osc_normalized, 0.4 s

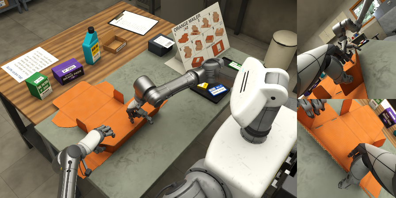R 547 -86 41, -41 -10 -91, 88 22 -42, 64, tips 10 -2 134, 15 110 135, 6 47 80, -11 44 71. L 561 115 84, 7 -58 -81, -9 80 -59, 50, tips 13 -17 134, 25 -83 136, 6 -84 135, -11 -85 131. Base. Camera -33 510 1087, 46 -51 -73, -75 -66 -1

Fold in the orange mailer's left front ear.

[0.004, -0.001, -0.003, 0.000, 0.000, 0.000, -0.33, 0.000, 0.000, 0.000, 0.003, -0.067, 0.018, 0.000, 0.000, 0.000, 0.000, 0.000, 0.000, 0.030, -0.301, -0.002, 0.023, 0.000, 0.013, 0.06, 0.000, 0.000, 0.000, 0.000, 0.000, 0.000, 0.000, 0.000, 0.000, 0.000, 0.000, 0.000, 0.000, 0.000, 0.000]
